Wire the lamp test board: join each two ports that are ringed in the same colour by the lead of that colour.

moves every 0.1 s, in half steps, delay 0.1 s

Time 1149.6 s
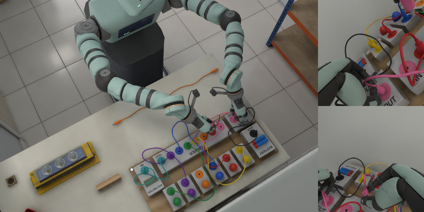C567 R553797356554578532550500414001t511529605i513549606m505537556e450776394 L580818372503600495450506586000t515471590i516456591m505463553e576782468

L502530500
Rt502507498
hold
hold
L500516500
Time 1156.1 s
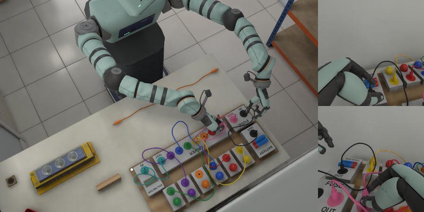C567 R565815362562575522535499406001t511528605i513548606m505537556e457778397 L591797367452578459435500576010t513477605i513445606m505464563e580785472

R496506501
R494506501t502510498i502491497m500500499
R494506503t502511497i502489496
R496506501t502512496i502488496m500501498
Rt502513496i502487495
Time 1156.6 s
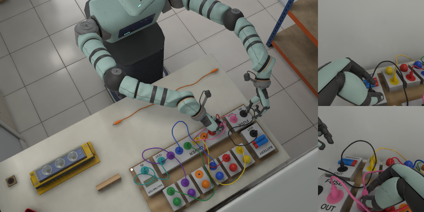C567 R565817363562576522535498406001t512528605i514547606m505537555e457779397 L591797367452578459435500576010t513477605i513445606m505464563e580785472

Rt501515495i502486494
Rm500500499
Ri502486495
R496504501t502520493i504481492
R494508501t502523491i504478490
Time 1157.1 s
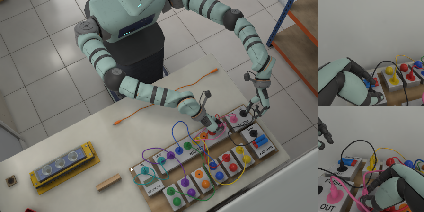C567 R565817362562575522535499406001t513529605i513547606m506538553e458779397 L591797367452578459435500576010t513477605i513445606m505464563e579785472

R494512501
R496516501t502523490i504478489
hold
hold
R498512498
